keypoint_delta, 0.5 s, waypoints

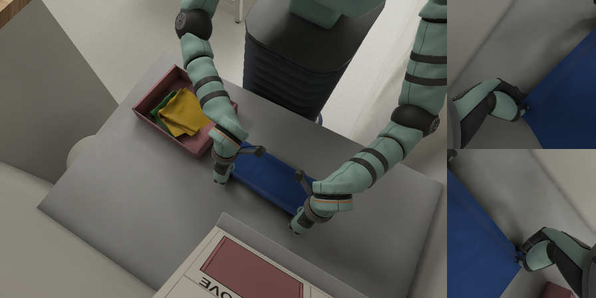R -7 779 234, 20 92 33, -48 38 -79, 0, tips 10 38 102, 14 47 104, 3 47 104. L 182 781 109, 21 93 31, 52 -37 77, 0, tips 15 -41 101, 20 -49 105, 4 -46 104. Base. Camera 1598, -3 93 36, 100 3 0

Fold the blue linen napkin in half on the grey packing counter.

R498502499500500499500499499t506519491i502484493m501494497 L500501499502498503497501496t501485492i497516493m500506497 B500500500
